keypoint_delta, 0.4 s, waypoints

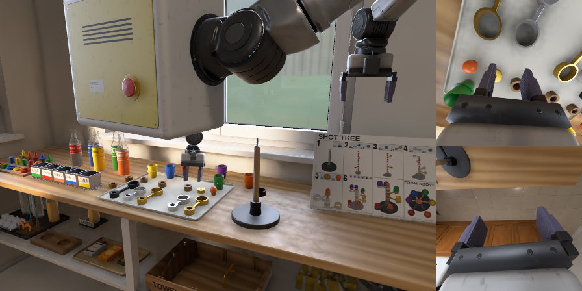R 374 56 754, 0 100 0, 96 0 -28, 94. L -107 417 1147, -3 96 -26, -99 0 12, 47. Base. Camera 1294, 0 23 97, 100 0 0

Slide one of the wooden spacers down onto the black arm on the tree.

R500500500500500500500500500 L471527547502499498502499501 B500500500
